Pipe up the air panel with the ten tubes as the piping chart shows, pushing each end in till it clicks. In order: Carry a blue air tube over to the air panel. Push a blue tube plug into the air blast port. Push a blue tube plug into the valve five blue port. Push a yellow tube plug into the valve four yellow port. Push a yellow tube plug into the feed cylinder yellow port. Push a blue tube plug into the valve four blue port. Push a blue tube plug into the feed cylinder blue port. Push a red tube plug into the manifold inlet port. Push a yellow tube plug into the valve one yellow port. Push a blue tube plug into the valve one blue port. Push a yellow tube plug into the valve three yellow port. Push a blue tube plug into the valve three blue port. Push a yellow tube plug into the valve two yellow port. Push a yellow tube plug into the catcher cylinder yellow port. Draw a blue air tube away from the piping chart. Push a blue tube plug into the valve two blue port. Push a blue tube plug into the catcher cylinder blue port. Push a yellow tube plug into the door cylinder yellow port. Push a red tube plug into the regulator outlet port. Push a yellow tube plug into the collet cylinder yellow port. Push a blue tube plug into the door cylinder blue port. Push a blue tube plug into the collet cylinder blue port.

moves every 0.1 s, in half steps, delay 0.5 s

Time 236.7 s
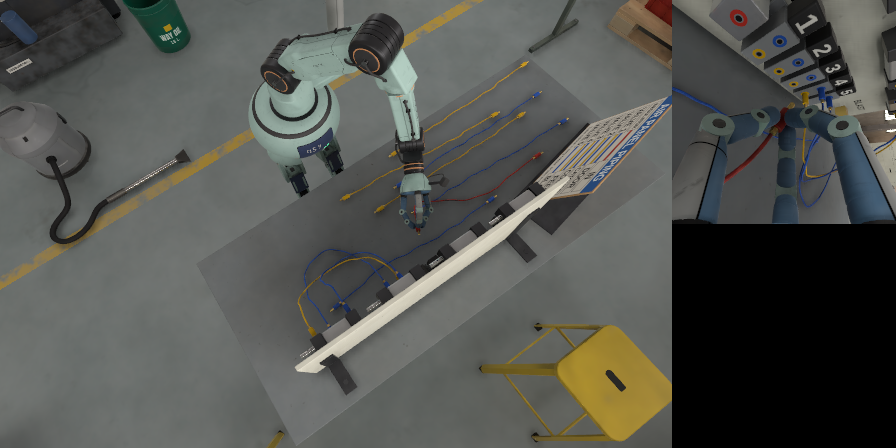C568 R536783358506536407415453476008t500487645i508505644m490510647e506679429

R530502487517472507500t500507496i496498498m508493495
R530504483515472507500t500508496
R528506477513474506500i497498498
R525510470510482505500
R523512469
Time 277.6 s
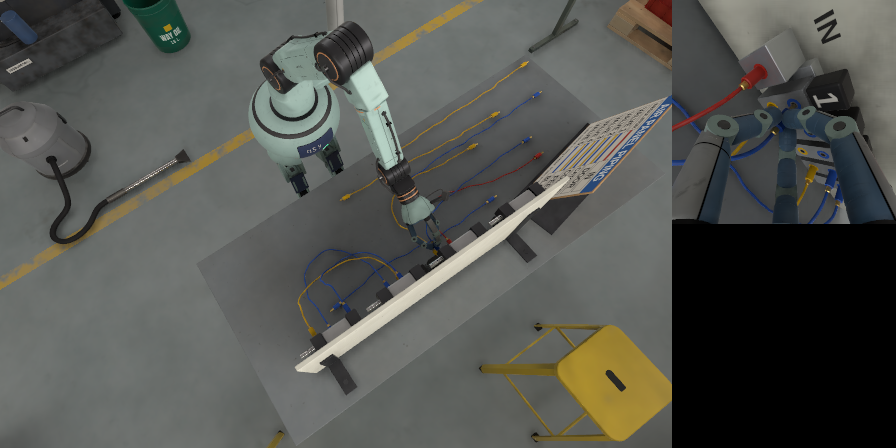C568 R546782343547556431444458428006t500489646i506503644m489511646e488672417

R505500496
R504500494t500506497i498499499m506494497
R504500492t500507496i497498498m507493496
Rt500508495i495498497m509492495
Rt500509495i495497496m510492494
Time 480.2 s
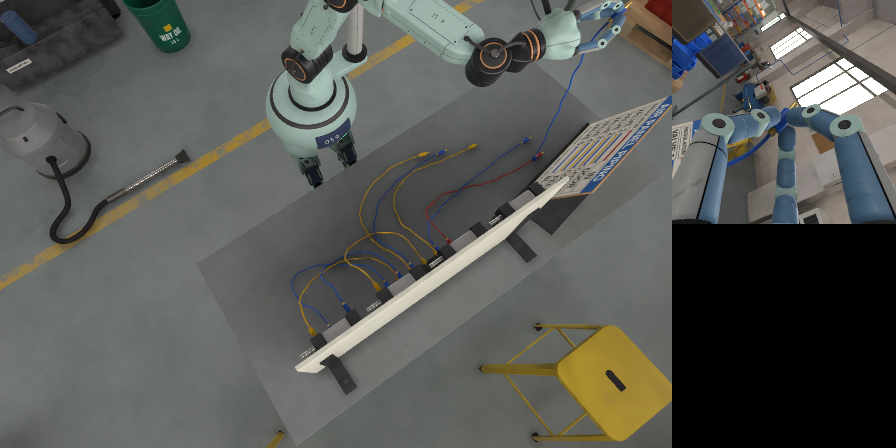C568 R618652415595487527517450415009t500488645i510506645m489509646e492652449

Rt500501500i497498499m503498499
Rt500499501i501500501m499501501
R499500498t500503499i497498499m503499499
Rt500500501i501501502m498501502
R500500500t500501499i498499499m502499499
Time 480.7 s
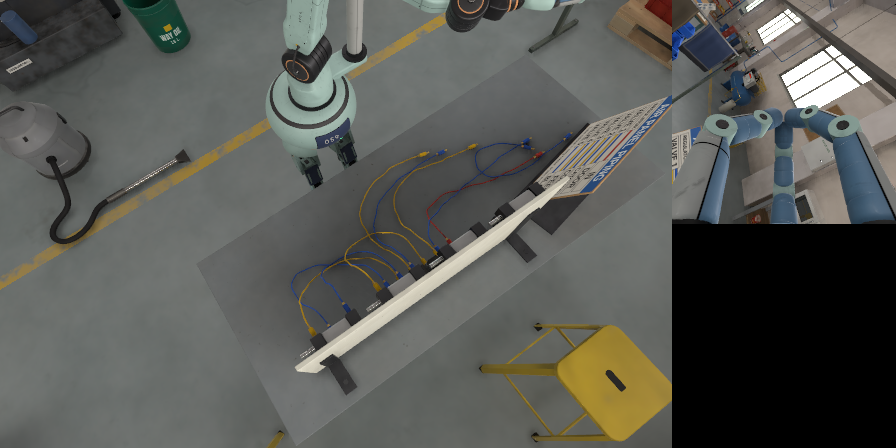C568 R611643432598486515506450413003t500490645i509505645m492504645e475643464

Rt500498501i501501501m498501501
Rt500502499i497498498m503498498 B500503500
Rt500505498i493496496m507496496 B500507500
Rt500507497i491495495m510495495 B500512500
Rt500506497 B500517500
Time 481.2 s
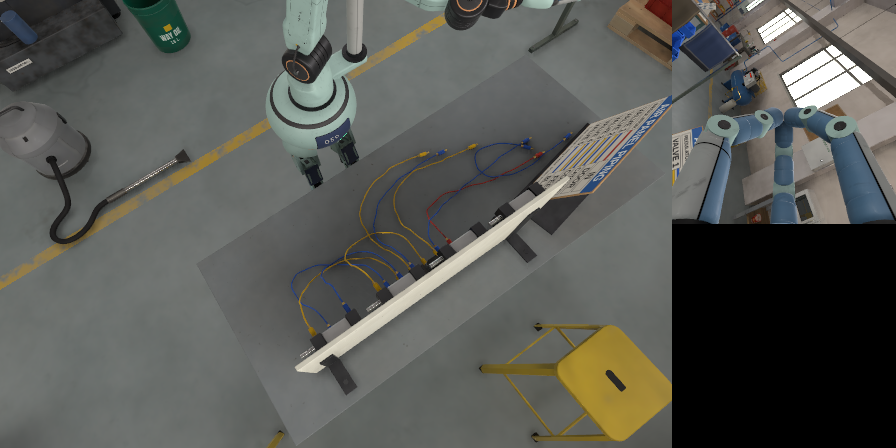C568 R611643433598486515506450413003t500490646i508505646m492504646e474643465

Rt500497502i503502502m497502502 B500521500
Rt500498502 B501525500
B501529500
Ri501501501 B500532500
B500534500
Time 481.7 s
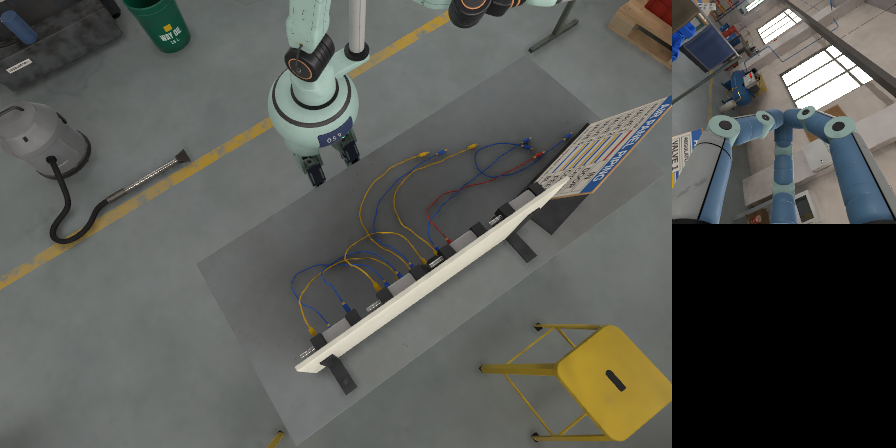C568 R614643434598486515506450413000t500492645i506503645m494503645e477643466

B500536500
B500537499
B501537499
B501537500
B500536500
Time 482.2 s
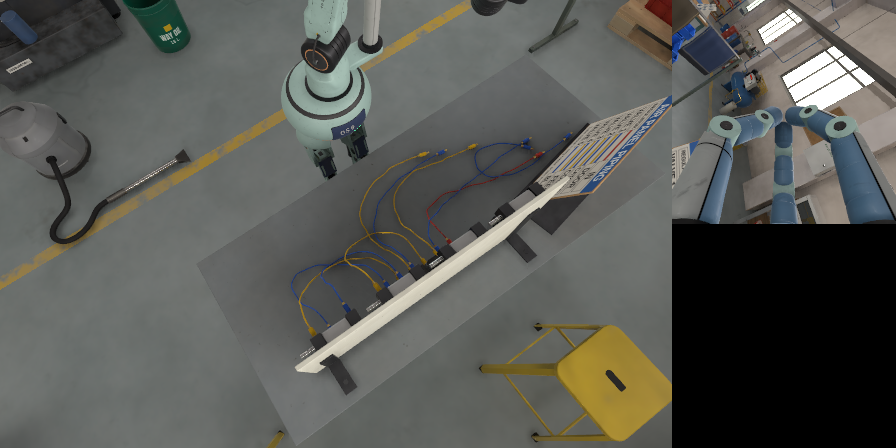C568 R627644443598487515506450413004t500490647i509505647m491505646e489643474

B500534500
B500532500
B500529500
B500526500
B501521500
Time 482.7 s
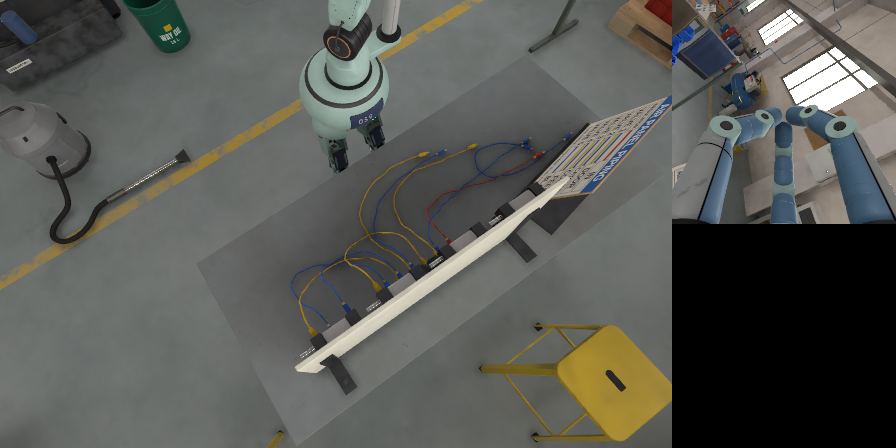C568 R644644453598487515506450413005t500490647i509505647m491505646e506643485

B501517500
B500512500
B500508500
hold
hold
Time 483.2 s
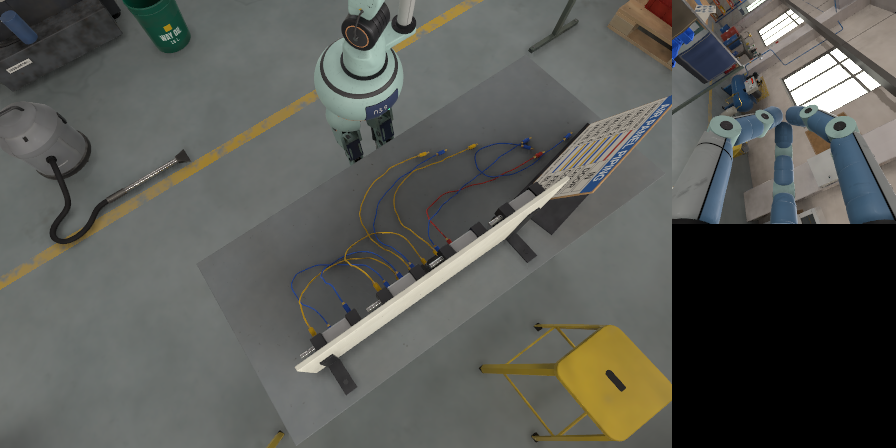C568 R657644462598487515506450413005t500490647i509505647m491505646e519643494

hold
hold
hold
hold
hold
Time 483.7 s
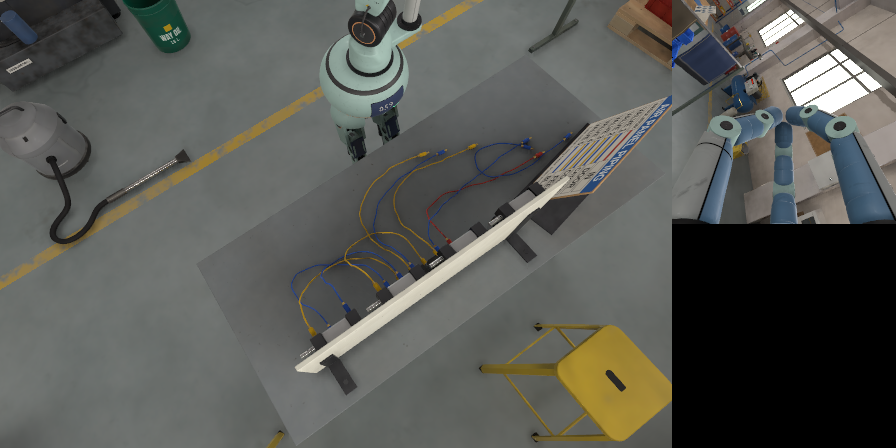C568 R661644465598487515506450413005t500490647i509505647m491505646e525643497

R497504499t500499500m499501500
R495520498499500504500t500487500i510506500m489507500
R489542493499498509500
R481566490498496511500
R476584487497496516500
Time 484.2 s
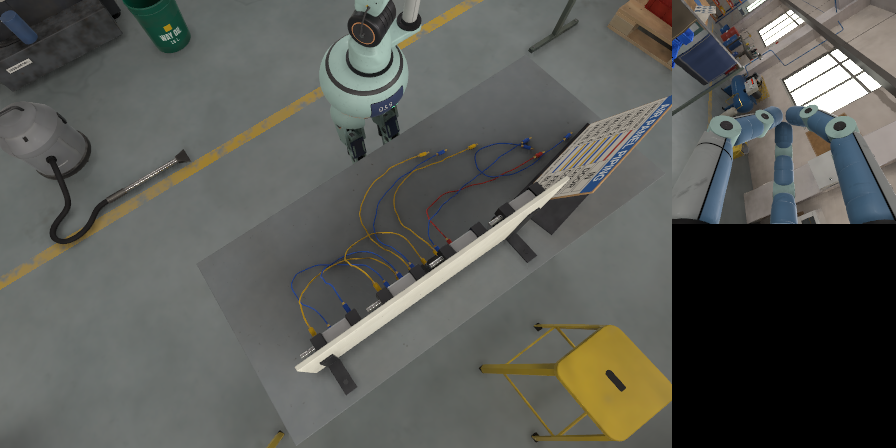C568 R661644465598486515506450413005t500490647i509505647m491505646e524643497

R471594485498496518500i502501500
R471598485497494520500
R472600482495494523500
R473600484495494521500
R471602485495494521500
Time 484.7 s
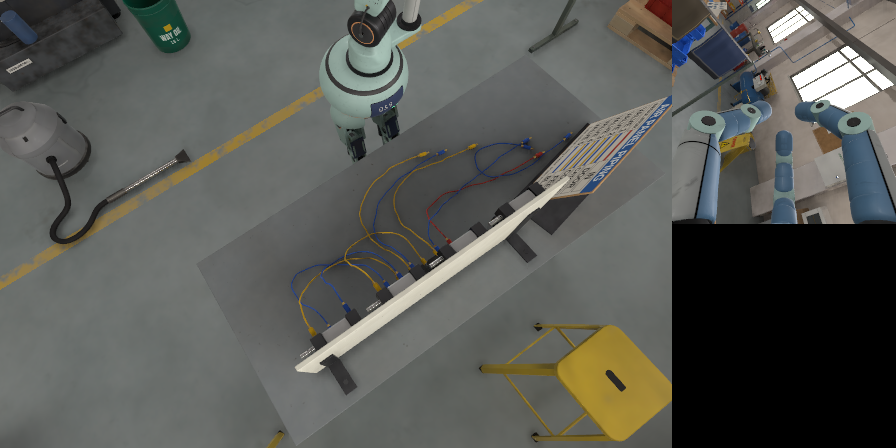C568 R658655463598493517511450414028t500477647i518511647m481511646e524643497

R472600480495494523500
R474598480496492525500
R474598480496492525500
R473602478494492525500
R473600478492492526500
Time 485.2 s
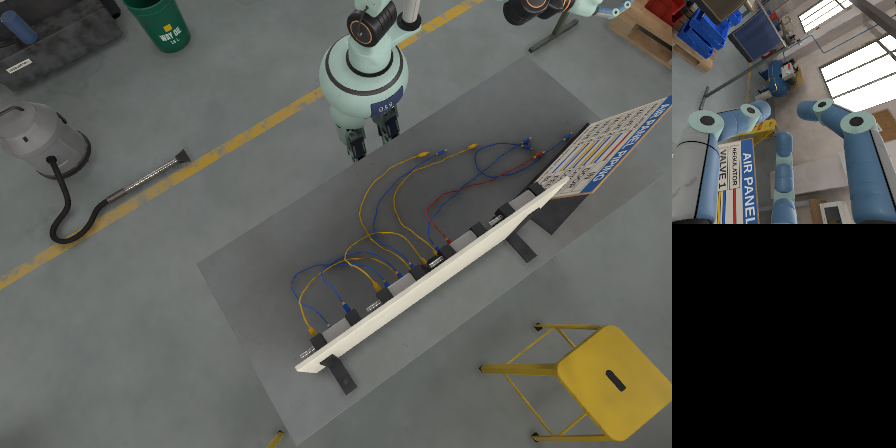C568 R650682459597512521524450417030t500477647i520511647m480512647e525644494

R475598477492492526500
R476598474490490527500
R476600474490490527500
R476600474490490527500
R479600476490492527500
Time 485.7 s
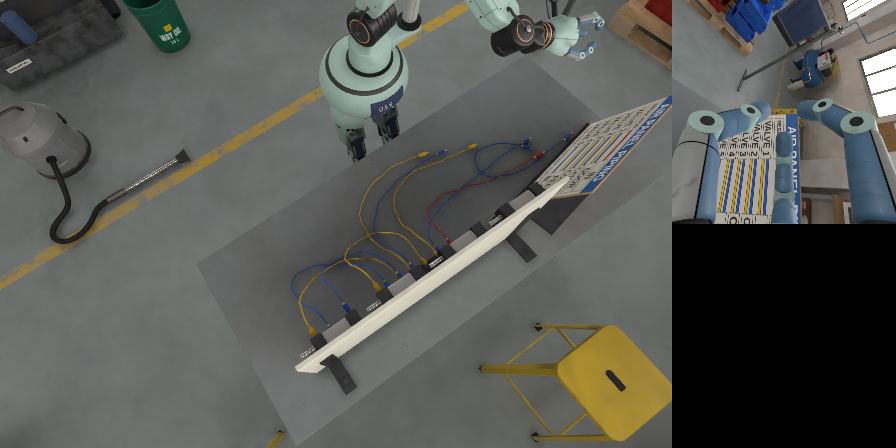C568 R643710453590534526540453421030t500477647i520511647m480512647e530646488

R481600477490492525500
R482600479489492523500
R483602481491492522500
R485602482490492520500
R488602483490494519500
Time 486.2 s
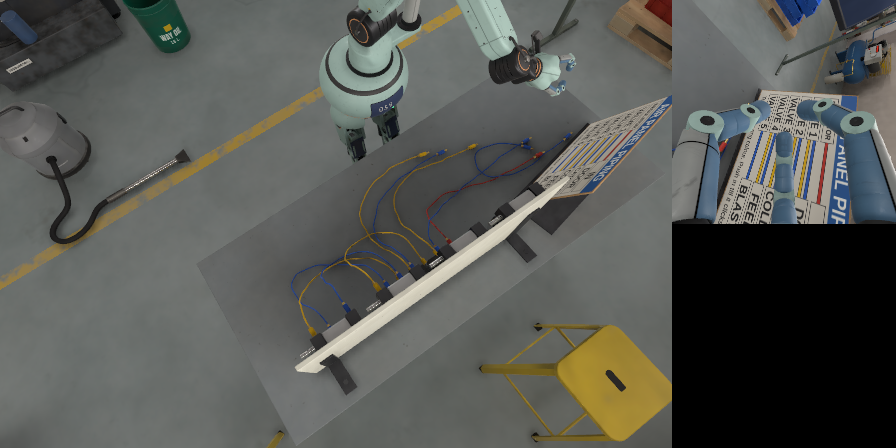C568 R636738446577556530558459430030t500477647i520511647m480512647e537652478

R489604487491496518500
R490604489493496515500
R492598490493498511500
R493590492493498511500
R496574495494498508500
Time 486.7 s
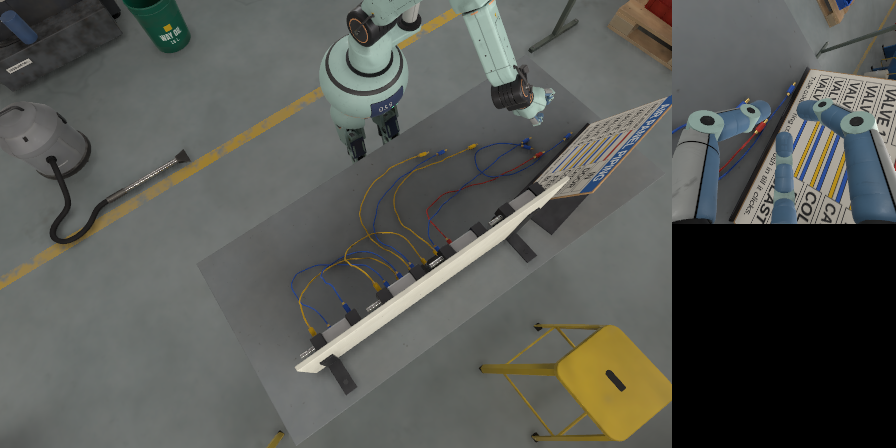C568 R631766441562573530570466438030t500477647i520511647m480512647e547661468

R497554497496500506500
R497528499
hold
hold
R513502506t500507500i494497500m505497500
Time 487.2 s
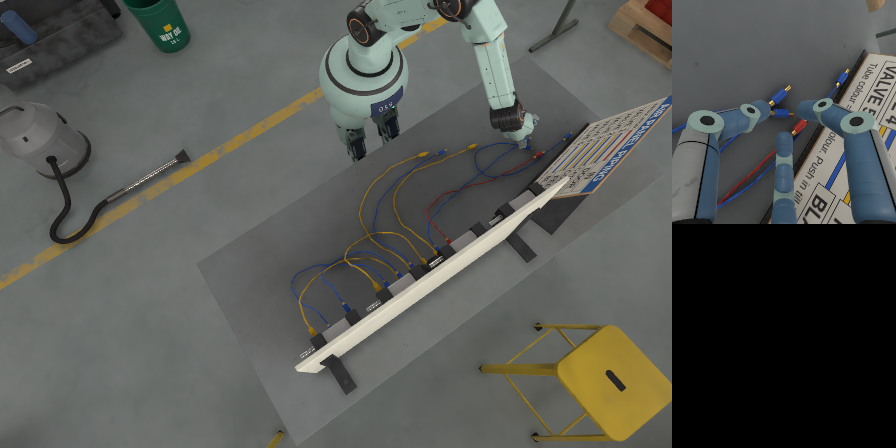C568 R629793438551582527576471442030t500477647i520511647m480512647e557673459

R527506512501498502500t500504499i498499499m502499499
R539512516499496503500t500505498i493496497m506496498
R542516517t500505500i495497500m504497500
R535522515498498501500t500503501i497498501m502498501
R527528512t500503501i498499501m502499501
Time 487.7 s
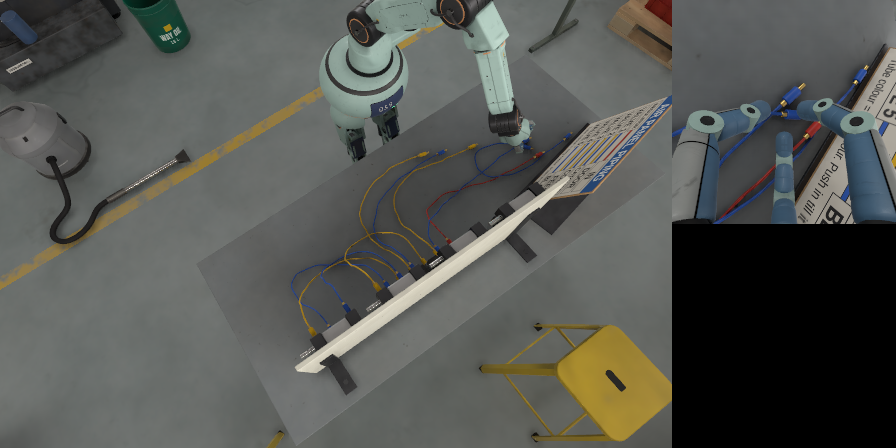C568 R628798437550583526577472442030t500477647i520511647m480512647e560677457

R517526507t500504500i497498500m504498500
R507520502t500503499i497498499m503499499
R500510500t500506497i493496496m507496496
R496504501t500501499i498499499m501499499
R491502512t500504499i496498498m504497498
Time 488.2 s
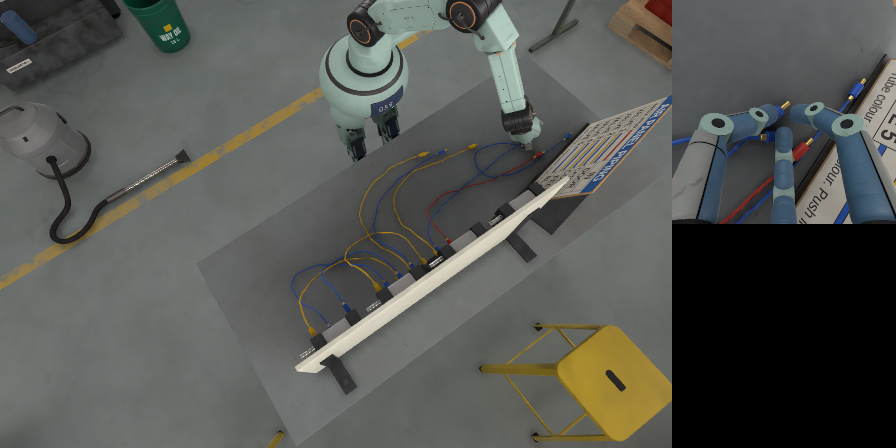C568 R638803441548584526578473444015t500485647i513508647m486508646e566682459

R483500525
R476500534t500502499m503496499
R475500536m502496499
R475500538i500499500
R475500538t500501500m501497499
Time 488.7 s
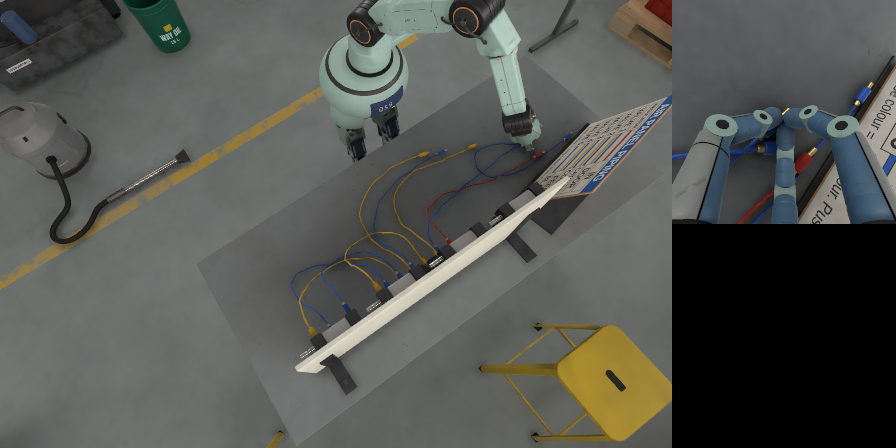C568 R639806442548584526578472444005t500489645i508504644m491507645e568685459

R476500534
R478498529i499500500
R486484514502504499500t500498500i503502501m498499500
R493470498503510497500t500492501i509505502m493502501
R495468487504518492500t500488501i512507502m489505501
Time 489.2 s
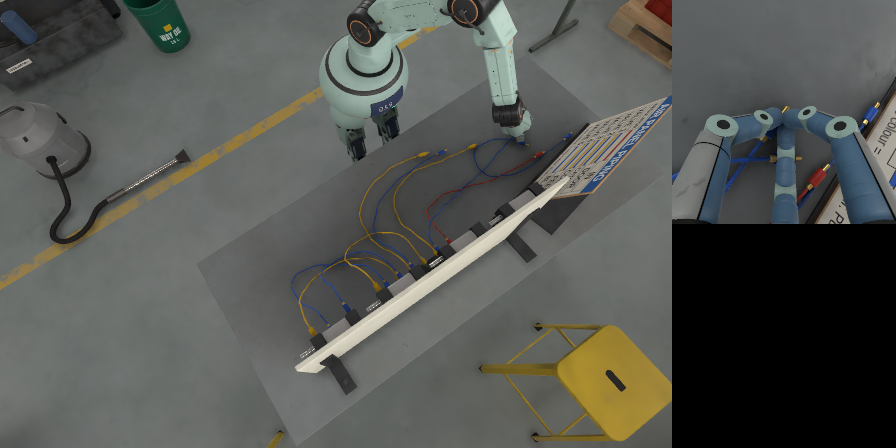C568 R633806452548584526578472444003t500490645i507504644m492507645e567681462

R496474482504526488500t500489501i510506501
R495482480506532487500i506504501m494503501
R495486480505534485500t500498500
R495488479503534484500
R494490477501534485500
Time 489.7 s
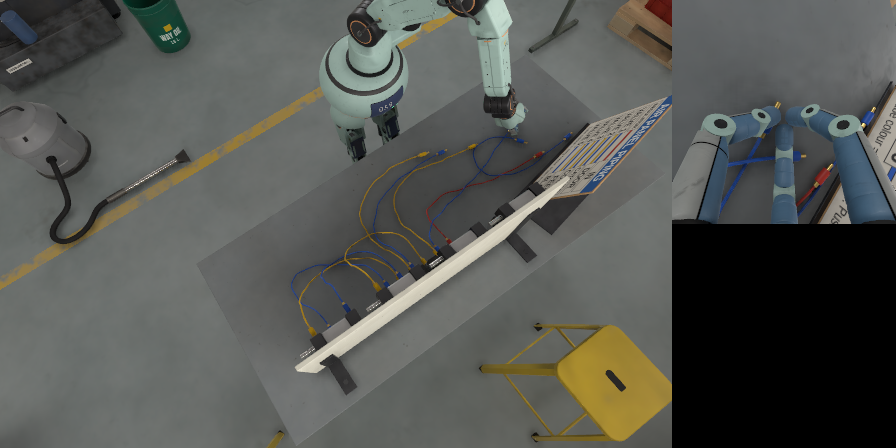C568 R629802455551583524575472440012t500485646i511506645m488507646e564675465

R494494477501534485500
R494496477501534485500
R494500477499534485500
R492502477498534484500
R492508477497532486500
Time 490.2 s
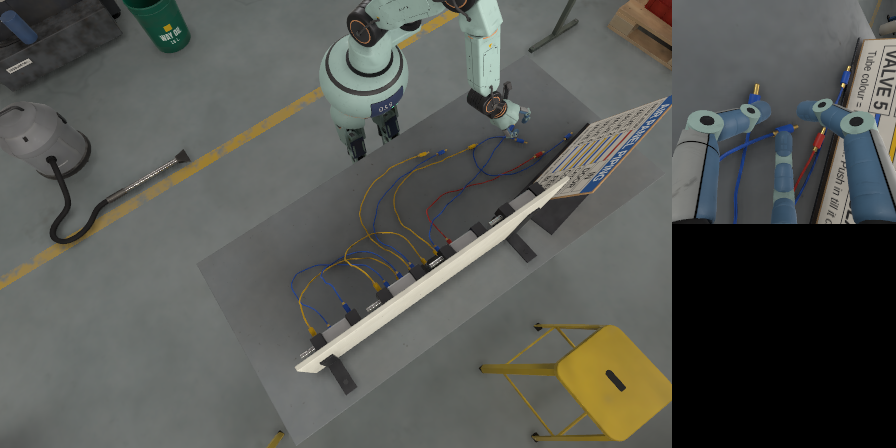C568 R628797450566574510550467420029t500477646i519511647m481511647e560672464

R495512479498530488500
R497514486497524491500
R497514492497516492500
R499510498499508496500
R500504500
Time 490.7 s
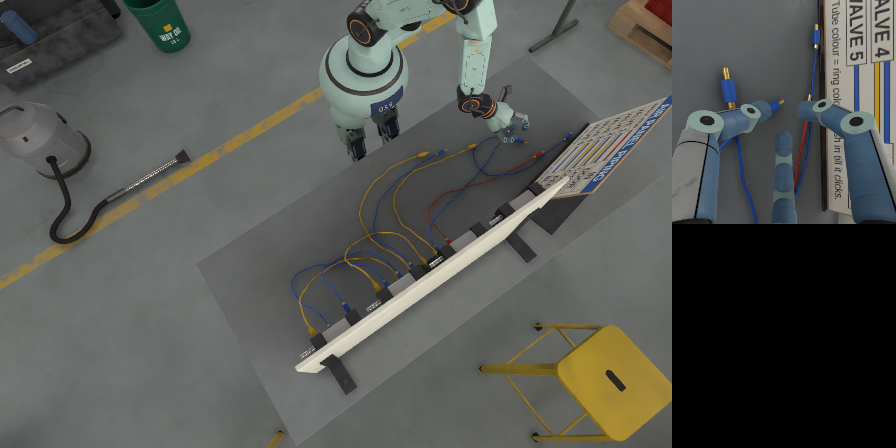C568 R626797443576564488518462409029t500477646i519511647m481511647e560673464

hold
hold
R514504504t500506500i495497500m506497500
R528510507t500503500i498499499m502499499
R533520510t500504498i494496497m507496497
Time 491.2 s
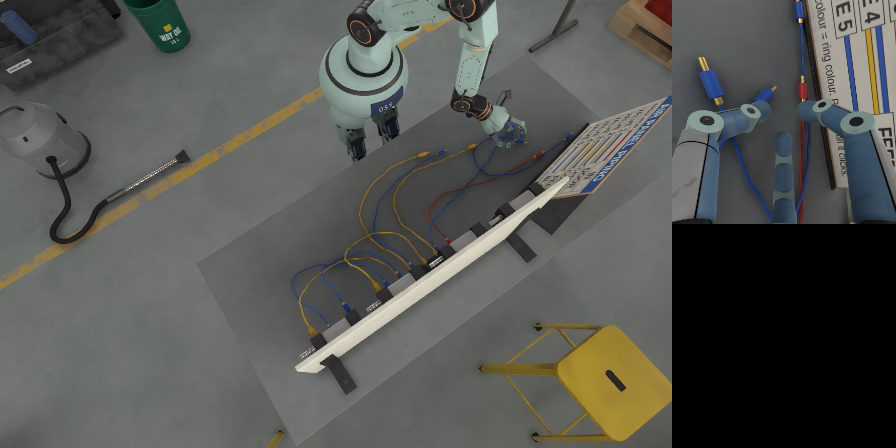C568 R625800440577559475501460408029t500477646i519511647m481511647e565678463

R529526509t500505500i496497500m505497500
R517528507t500504501i498498501m503499501
R508522504i498499501m502499501
R501512502t500504500i496498500m503499500
R501504497t500503498i496498498m505497498
R509502490t500506497i492496496m508495496
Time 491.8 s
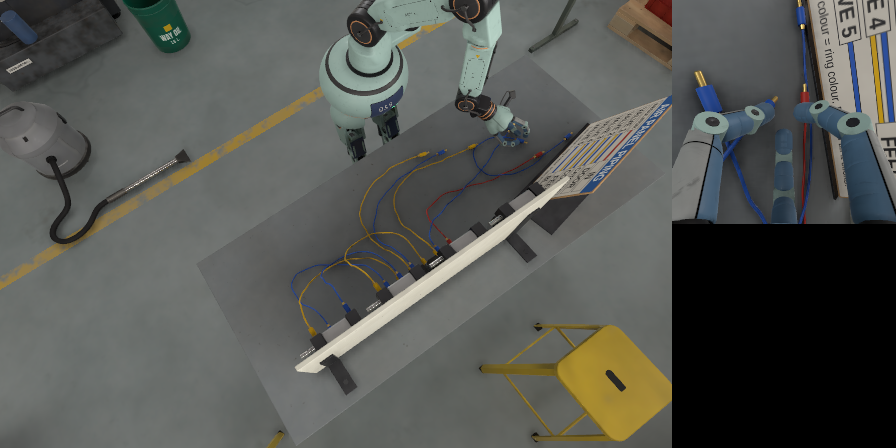C568 R630802441577559475501460408021t500481646i516509646m484509646e568680464

R517502483t500504498i496498498m505495497
R524500477
R526498472i499499500
R523500475t500505498m504494497
R519498481t500504498m503496498
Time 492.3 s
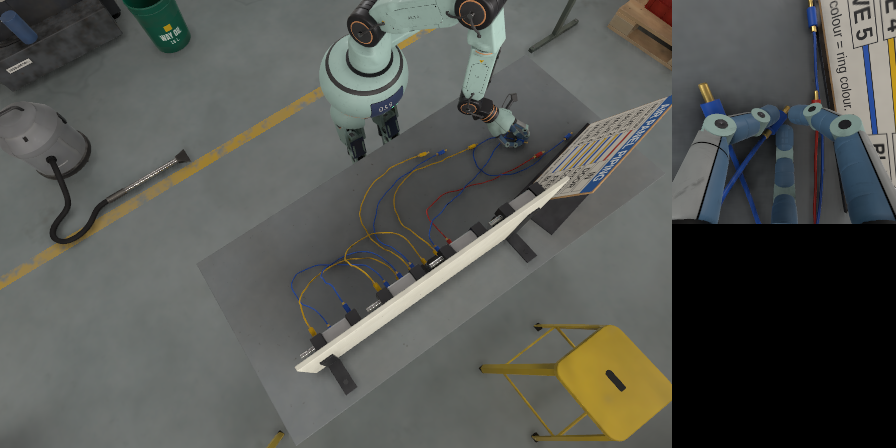C568 R632807442577559475501460408010t500487647i511506646m489507647e572685464

R505482490t500501499m501499499
R487468500t500499500i502501500m499501500
R467468509t500496500i504503500m497502500
R452478515t500495500i506504501m495502500
R454490514t500492500i510506502m491504500
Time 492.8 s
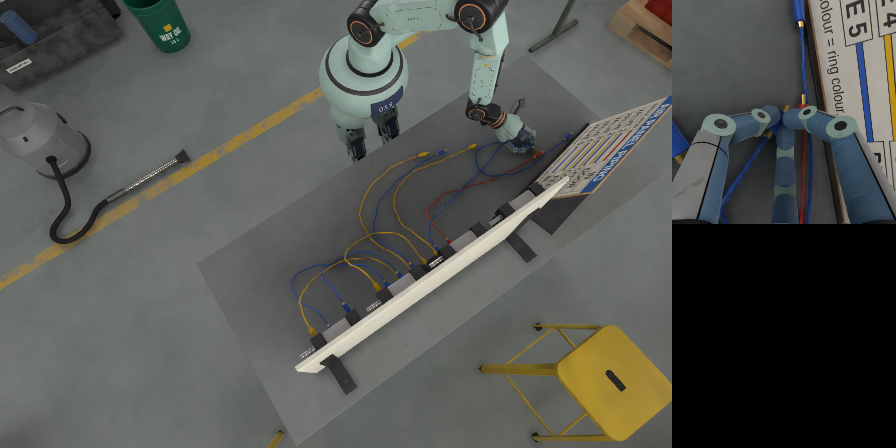C568 R638807436577559475501460408005t500487646i507504644m491507646e572686462

R466498512i509505502
R481500507i507504502m495502501
Rm497500501
R500500500i502501501
hold
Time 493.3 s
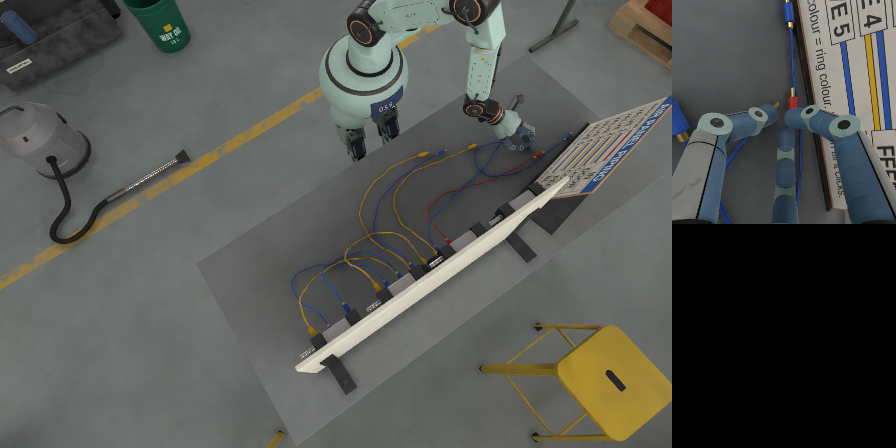C568 R633801436577559475501460408012t500484646i509506644m488509646e567680463

hold
hold
hold
hold
R516506497500502500500
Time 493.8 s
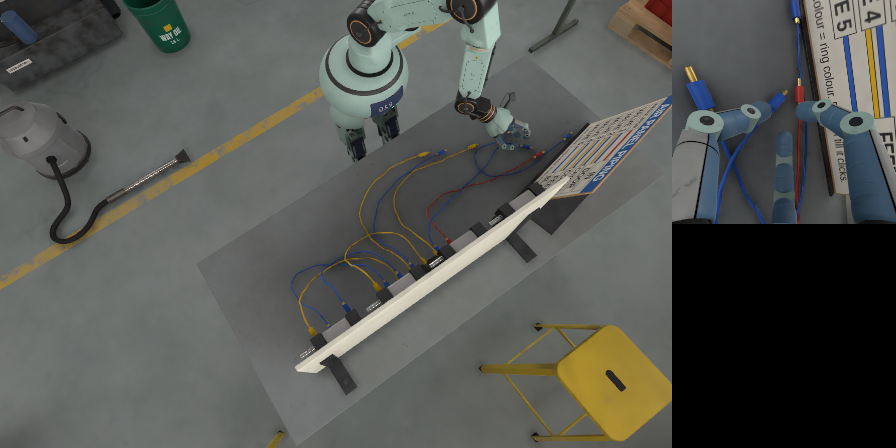C568 R628801438577559475501460408028t500478646i519511646m480511647e566679463

R529514492
R533526492500502500500
R532534493500504500500
R520534495
R508528497t500505501i495497500m505497500
